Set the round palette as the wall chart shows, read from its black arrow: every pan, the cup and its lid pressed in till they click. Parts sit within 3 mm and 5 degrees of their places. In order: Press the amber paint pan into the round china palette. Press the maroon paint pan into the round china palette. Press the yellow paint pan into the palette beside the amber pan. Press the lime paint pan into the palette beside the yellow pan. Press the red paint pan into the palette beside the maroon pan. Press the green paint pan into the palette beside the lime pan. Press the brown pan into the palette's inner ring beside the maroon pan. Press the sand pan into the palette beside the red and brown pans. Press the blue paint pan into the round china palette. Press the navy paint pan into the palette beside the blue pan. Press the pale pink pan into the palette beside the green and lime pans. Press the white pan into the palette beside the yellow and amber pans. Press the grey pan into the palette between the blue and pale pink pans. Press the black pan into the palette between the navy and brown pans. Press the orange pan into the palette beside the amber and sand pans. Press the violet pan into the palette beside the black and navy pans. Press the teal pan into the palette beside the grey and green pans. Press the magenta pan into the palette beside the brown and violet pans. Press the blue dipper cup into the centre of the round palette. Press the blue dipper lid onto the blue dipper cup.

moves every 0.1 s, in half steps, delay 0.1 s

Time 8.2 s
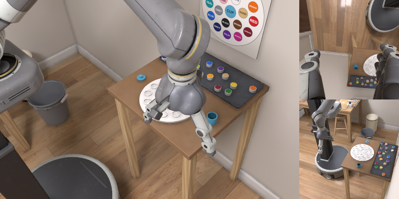C546 R508649368500600500428500569152t500408676i530590678m500590678r470590678e444555439

hold
B501500496
B504500486
B509500473
R500500498 B513500460
R500500498 B516499448
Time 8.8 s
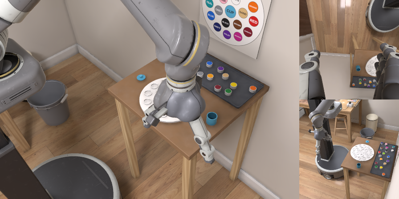C546 R507649361500600500432500573152t500408676i530590678m500590678r470590678e447555437

R499500498 B518499438
B521499432
R500500500 B522498428
R500500500 B523498426
B523498429
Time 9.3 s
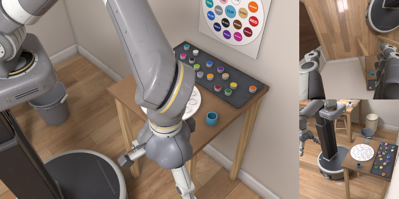C546 R497649332500600500452500588152t500408676i530590678m500590678r470590678e457555422

B522499432
B519499437
B516499445
B513499456
R501500502 B510499469
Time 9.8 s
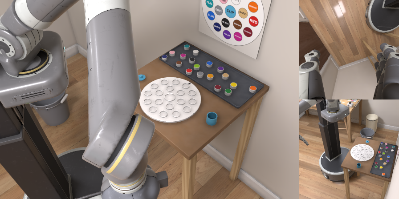C546 R481649308500600500474500597152t500408676i530590678m500590678r470590678e464555404

B506500482
hold
R500498502
hold
hold
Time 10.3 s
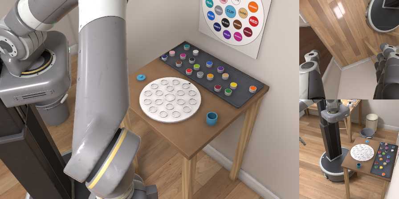C546 R478649305500600500479500598152t500408676i530590678m500590678r470590678e465555399

hold
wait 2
Ri500504498r500504498
Ri500515493r500515493
Ri500522489r500522489
Ri500523487r500523487
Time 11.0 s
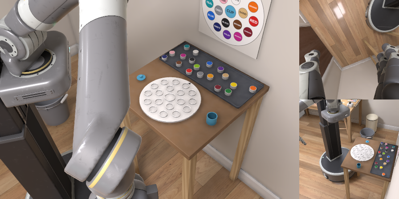C546 R478649305500600500479500598152t500408676i530598675m500590678r470598675e465555400

Ri500518488r500518488
Ri500511491r500511491
Ri500509493r500508493
Ri500506495r500506495
R500500502500498500500t500503500m500498500
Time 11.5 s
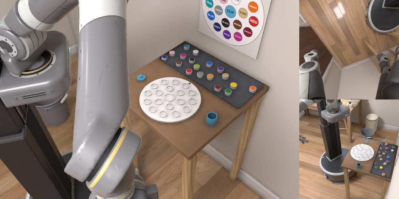C546 R478649305500600500479500598152t500407676i530621660m500590678r470621660e465555400

R503502513500484500500t500511500i500502498m500489500
R507504529500466500500t500512500m500488500
R513506548500444500500t500511499m500489499
R519510564500424500500t500509499m500490499
R524512578500406500500t500507500m500489500
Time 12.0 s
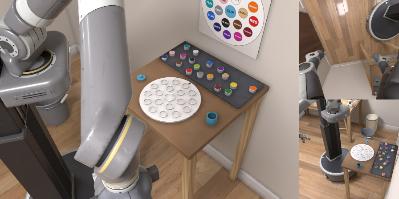C546 R480650313500600500448500585133t500420676i530624657m500577678r470625657e463550403

R526514587500396500500t500506500m500488500
R525514591500392502500t500506500m500488500
R525514591501390502500t500507500m500488500
R527514589502390500500t500508500m500488500
R527514589502392500500t500508500m500488500
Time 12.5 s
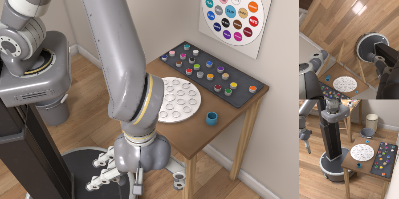C546 R487654337500600500400500500107t500429676i530625657m500559678r470625657e453537414

R527514591500392500500t500509500m500488500
R527514591500392500500t500509500m500488500
R527514589500392502500t500510500m500488500
R527514589500392502500t500510500m500495500
R527514591502392500500t500510500m500495500
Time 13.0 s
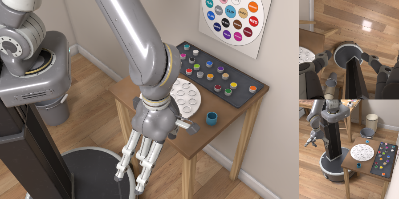C546 R494658361500600498451498413078t500441676i530625657m500542678r470625657e443529420

R527514591502392500500t500509500m500497500
R527514589502392500500t500511500
R527516591502390500500t500511500
R527514591500390500500t500504499i500499501m500492499
R526514593500392500500t500501500i500500501m500499500
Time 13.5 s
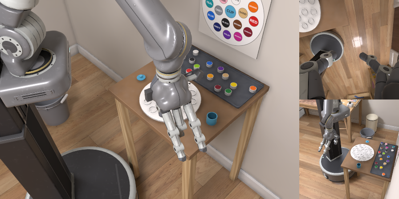C546 R502662386500600499552499415061t500455676i530625657m500539678r470625657e438527423

R526514593502392500500t500503499m500496499
R527516591502392500500t500513498i500495504m500487497r500497502
R527516591502392499500t500505500i500499500m500503500r500500499
R527514591502392499500i500502498m500505501r500501499e512508495
R525514591500390500500i500503497e518510494
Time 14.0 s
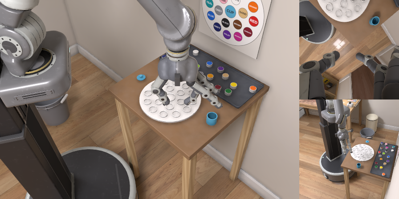C546 R510667412501600500600499503046t500462675i530618662m500531677r470623658e440527425

R525516591500390500500i500506495e523512499
R526516593502392499500t500499500
R525514591502392500500i500505496
R525514589502392500500i500503497
R525516591502392499500
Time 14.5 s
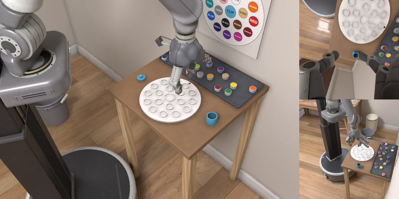C546 R516671437500600501546499589054t500460676i530624658m500538678r470625657e446531425

R524514584502398499500
R522512578500408500500
R517510564500424500500
R514508551502440499500
R510506535502456499500
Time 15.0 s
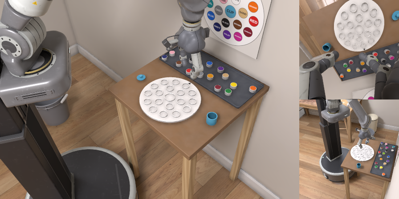C546 R522674458499600501462498592054t500460676i530625657m500538678r470625657e456538426

R507504522500472500500
R503502513500486500500
hold
hold
hold
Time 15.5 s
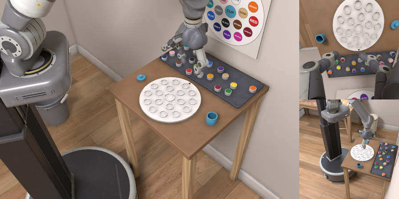C546 R524675463499600501445498583054t500460676i530625657m500538678r470625657e459541426

R513510514500504500500t500502500m500498500
R525522531500506500500t500503499i500499501m500496499r500499501
R538542547500508500500t500511498i500495504m500483496r500495504
R548554555500510500500t500503500i500500501m500496500r500499500
R551562558500510498500t500512498i500496503m500484497r500496503
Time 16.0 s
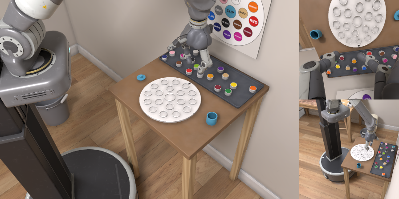C546 R530681470498600501449498586041t500465675i530622659m500529676r470622659e465546430

R551566560500510498500t500498501i500503498m500506502r500503497
R551568560500510498500r500503498
R551568560500510498500
R548566555500510498500
R542560547502510499500
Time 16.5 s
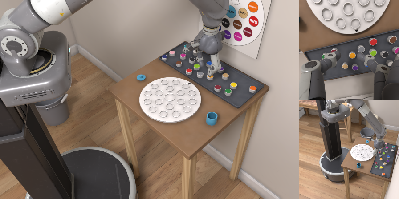C546 R544700487498600501458498591044t500465676i530624658m500532678r470625656e479566442

R533550535501508496500
R521540524501506496500
R509522513
R503506503
hold
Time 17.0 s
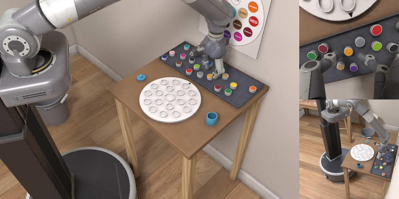C546 R550710494499600502463498593045t500465676i530624658m500533678r470625657e485581450

hold
R500518500t500504500m500496500
R500536502t500512500m500489500
R500530502m500489500
R500512500t500512500m500489500
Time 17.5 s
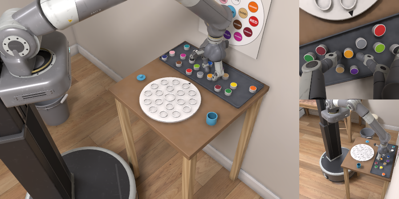C546 R550715494499600502463498593034t500470676i530624658m500527678r470625657e486584450

Rt500501500m500498500
Rt500503499i500499501m500494498r500498502
Rt500506498i500495504m500489496r500493506
Rt500508497i500491507m500487495
Rt500509497i500491507m500487496r500492507
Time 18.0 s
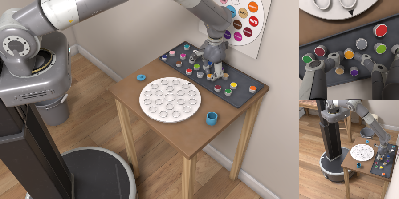C546 R550716494500600502463498593023t500475676i530621660m500522678r470622660e486585451

R500496500i500492506r500492506
R500478500i500492505r500492506
R499460498i500492505r500492506
R487462484i500492505r500492505
R472476470i500492505
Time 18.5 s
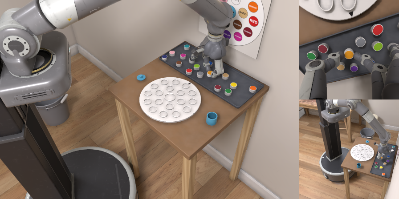C546 R550710493500600502463498593023t500476675i530608669m500521678r470611668e485581450

R460484455i500492505r500497502
R449488446i500493504r500496502
R445492439
R445496439
R450498444r500497502
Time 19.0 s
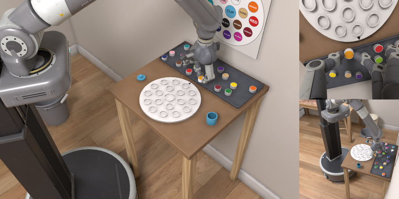C546 R537707480500600503463498593023t500476675i530599675m500521678r470602673e480568441

R456502452i500499500r500496502
R468508463
R477512476i500499500r500499500
R489508487i500497501r500499500
R497502495500502502500r500498500
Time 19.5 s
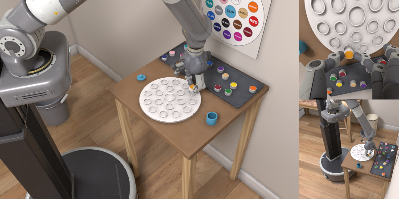C546 R528708469500600503463498593023t500476675i530597675m500521678r470599675e477561435

hold
Rr500497501
R500502502t500511496i500502499m500484494r500500501
R501512502t500518493i500504498m500473488r500503499
R502522500t500524490i500503499m500465483r500502499
